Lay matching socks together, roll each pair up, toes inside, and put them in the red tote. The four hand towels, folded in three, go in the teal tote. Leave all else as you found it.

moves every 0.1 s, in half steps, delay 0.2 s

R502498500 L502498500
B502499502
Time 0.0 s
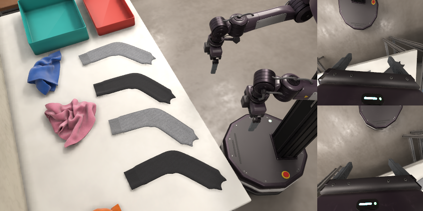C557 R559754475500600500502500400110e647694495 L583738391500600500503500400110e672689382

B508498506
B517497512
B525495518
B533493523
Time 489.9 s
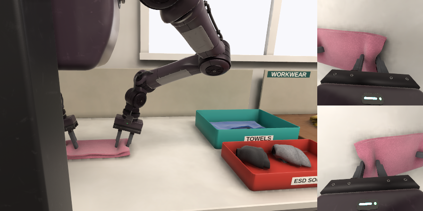C515 R465597442473596497405472489034e544504409 L416597437527596503404527490036e341498396

R502500500500500500490 L500500500500500500490
R502500498500500502500 L502500500502500498500
R498500498500500504492 L506500500502500494500
R498500498500502506500 L510500499501500492500
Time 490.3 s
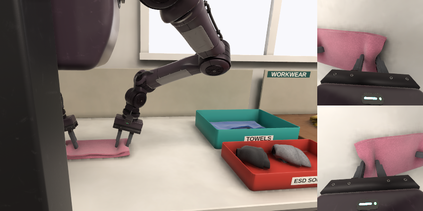C515 R465597442472596497405472489027e544504409 L416597437527596503404527490037e341498396

R498500498500502506500 L506502500500498494497
R498500498500500504500 L504500500500498496500
L502500498
hold
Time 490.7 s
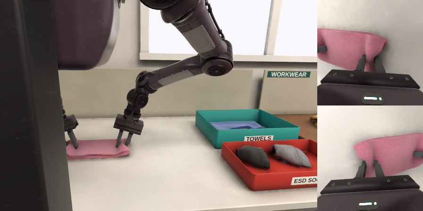C515 R464597442468595497406468490024e546504407 L417597437532595503406532489026e341498395

R500500498500500500503
R500500498500500500490 L500500498500500500490
R500500498500500500490 L500500498500500500490
R500500498500500500490 L500502498500500500491
R500502498500500500490 L500502498500500500491
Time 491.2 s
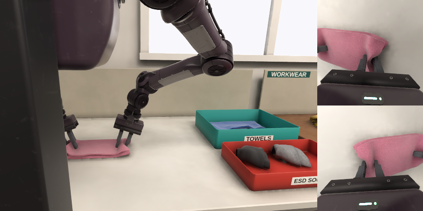C515 R464597442468595497406467490024e546504407 L417596437532595504406532489019e340498395

R500502498500500500490 L500502498500500500491
R502500498500500500491
R502500498500500498492 L500502496500500500492
R500502498500500498492 L500504496500500500493
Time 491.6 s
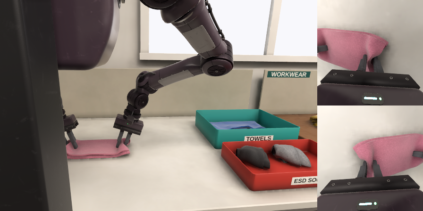C515 R464597442467594497406467490017e546504407 L417596437532595504406532489016e340498395

L498506496500500500493
L498506496500500500493
R502502498502500500493 L498506494498500500493
R502504498500500500493 L498506494498500500493
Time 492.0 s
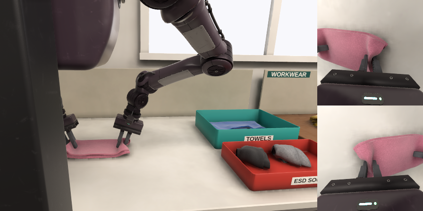C515 R464596442467594496406467490014e546504407 L418596437533594504406533490014e340498395

R502506498500500498494 L498508496500500502494
R502504498500500498494
R502504498500500498494
hold
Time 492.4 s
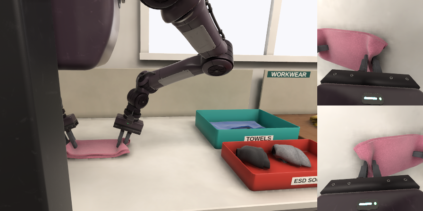C515 R464596442467594497406467490013e546504407 L418596437533594505406533490013e340498395

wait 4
R502500498 L498502494498500502500
R502492498 L498496494
R502482498500500496500 L498486494496500502500
R502470500 L500472496498500504500
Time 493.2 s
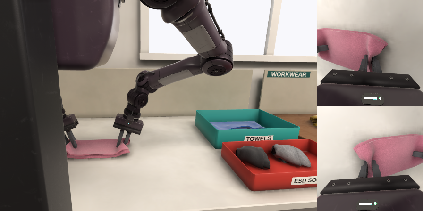C515 R464596442467594497406467490012e546503407 L418595437532595504406533490013e340498395

R504460502504500494500 L500460500500500506500
R506452502506500494500 L502452504502500506500
R511444507506500494500 L507444508503500508500
R515436513505500492500 L511438511505500508500e510472525
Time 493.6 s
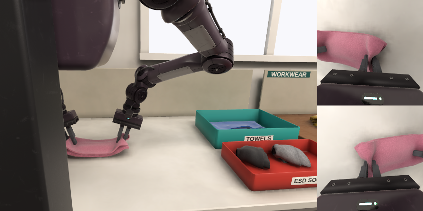C515 R464590443470595497405470489012e547502408 L418590437530595503405530489013e340496396

R517432517505500492500 L513434517505500508500
R519434519505500492500 L515434519505500510500
R521440518505500492500 L517440519505500510500
R524446520506500494500e507462518 L522446520505500508500
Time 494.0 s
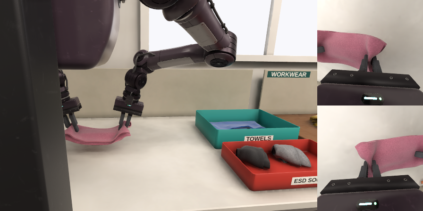C515 R467577445474597502404474488012e549496410 L420577440525597506404526490012e341491400

R530452524504500494500e509454517 L526452524502500506500
R534454528504500494500e509454513 L530456528502500506500
R538458531504502494500e511450511 L536458531503500508500
R543462533504502494500e511450509 L539464533e553468542
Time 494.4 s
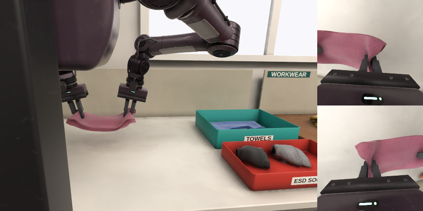C515 R472565450478597505403479487012e551489412 L425565445521597509403521490012e346486406

R538470529e506466506 L532472528502500506500e545462535
R528480522502500496500e502482502 L524480520e534470526
R515490509 L511490509
hold
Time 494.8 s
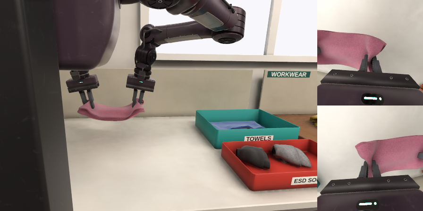C515 R480557458481598508402482488012e554479413 L434557453517598511402518491012e356480415

hold
hold
hold
hold
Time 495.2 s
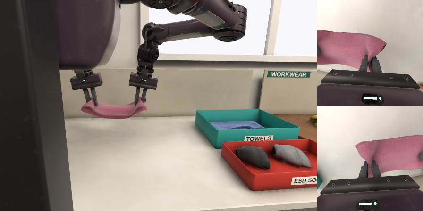C515 R482555459482598508402483488012e555478413 L436556454516598511402517491012e358478416

B500497500
B500492500
B500486500
B499480500
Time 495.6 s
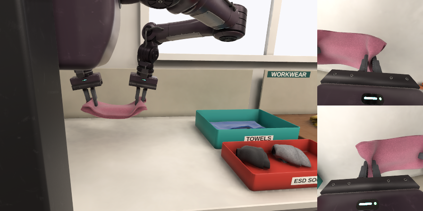C515 R482555459482598508402483488012e555478413 L436556454517598511402518491012e358478416

B499475500
B499469500
B499464500
B499460500
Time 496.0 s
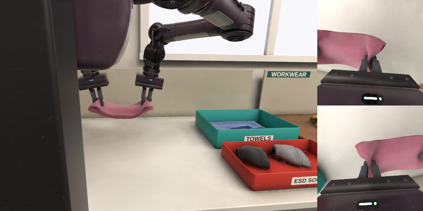C515 R490555460482598508402483488012e563478414 L444556455517598511402518491012e367478417

B499456499
B498452499
B498448500
B498446500
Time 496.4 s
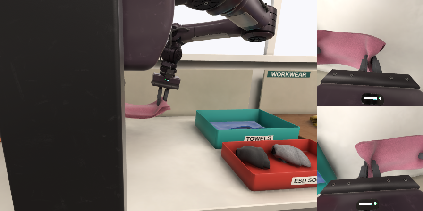C515 R510555462482598508402483488012e586478415 L464556457517598511402518491012e390478419

B498443500
B498441500
B499439500
B499438499
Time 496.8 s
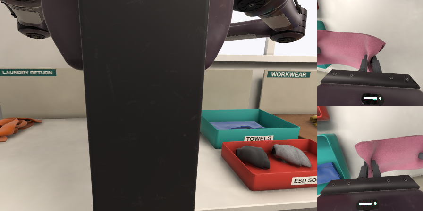C515 R531555463482598508402483488012e605478417 L485556458517598511402518491012e408478420

B498438499
B498438500
B498438500
B498440500
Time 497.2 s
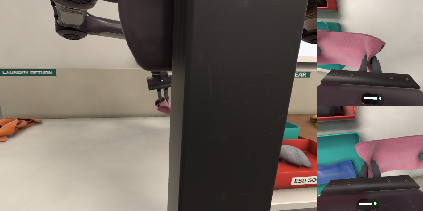C515 R562556466482598508402483488012e639478419 L516556461516598511402517491012e442478423

B498442499
B498444499
B498446500
B499450500
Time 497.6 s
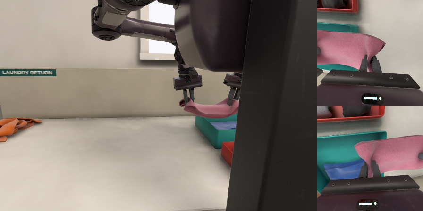C515 R589555468482598508402483488012e665478421 L543556463516598511402517491012e468478425

R498498498 B499453500
B499457500
B499462500
B499467500
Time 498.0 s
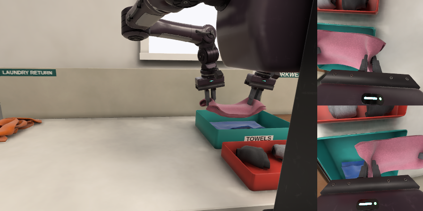C515 R609555469482598508402483488012e681478423 L563556465516598511402517491012e484478427

B499471500
B499477500
B499482500
B499488500
